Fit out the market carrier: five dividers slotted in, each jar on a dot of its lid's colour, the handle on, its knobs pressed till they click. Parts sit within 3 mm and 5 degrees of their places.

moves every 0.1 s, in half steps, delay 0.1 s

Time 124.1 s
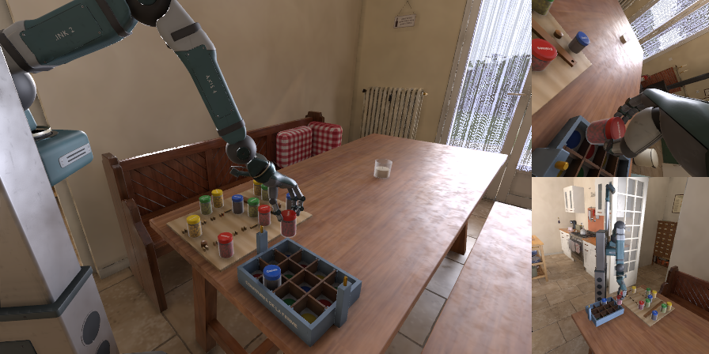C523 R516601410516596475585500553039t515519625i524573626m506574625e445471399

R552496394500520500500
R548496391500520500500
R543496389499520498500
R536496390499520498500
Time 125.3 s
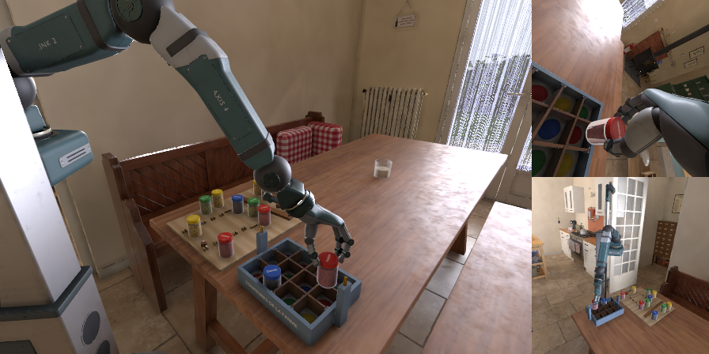C523 R534603366508595471596500527039t515519625i524573626m506574625e451480375

R500500500
R498500501500500500500
hold
R500498500
hold
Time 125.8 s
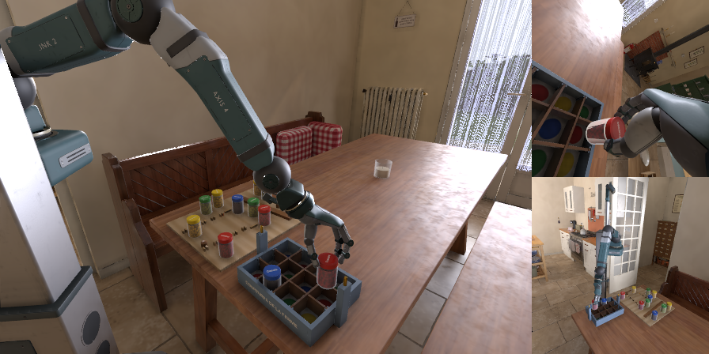C523 R533603366508595471596500527039t515519625i524573626m506574625e451481375

hold
R498510501
R498522501
R500540500
R500552500t500514497
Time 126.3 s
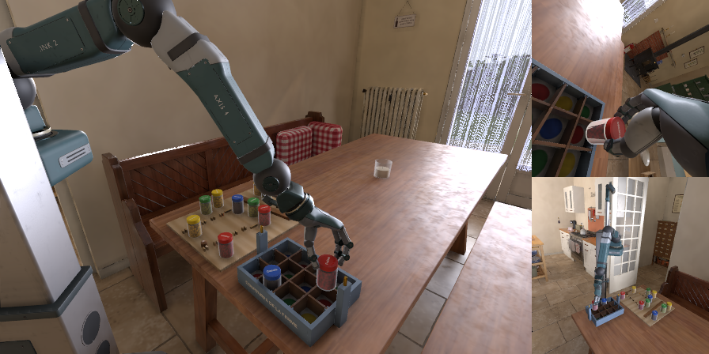C523 R533605366508595471596500527039t515519625i524573626m506574625e451482375

R500560500
R498558501
R498546501
R498530501
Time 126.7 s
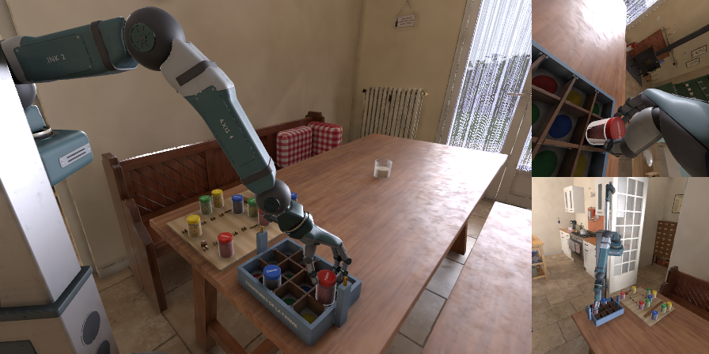C523 R533617366508595471596500527039t515519624i524573626m506574625e454492375

R500516500
R500510500
hold
R500502500t500510498i499495499m500495499
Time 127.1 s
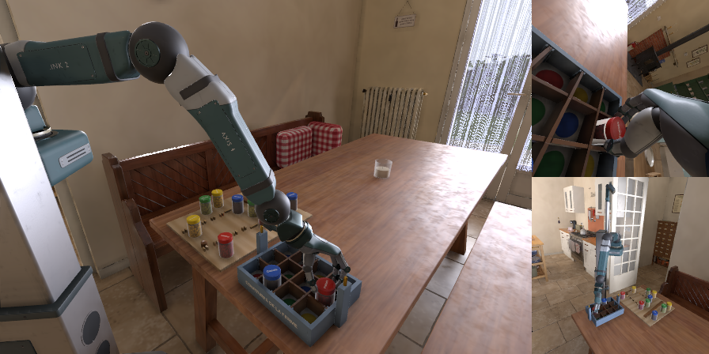C523 R533622366508595471596500527039t515519624i524573626m506574625e455497375

Rt500503500i500498500m500498500
Rt501499500i500501500m500501500
Rt501497500i500504500m500503500
R498502501t501496500i500506500m500505500
Rt500495500i500506500m500506500
Rt500497500i500503500m500503500
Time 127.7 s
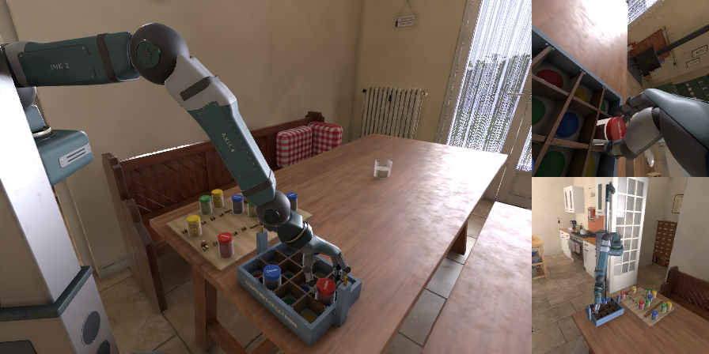C523 R533623366508595471596500527046t515516624i524577626m506577625e455497375

Rt500499500
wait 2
R500488500
R500472500
R500450500
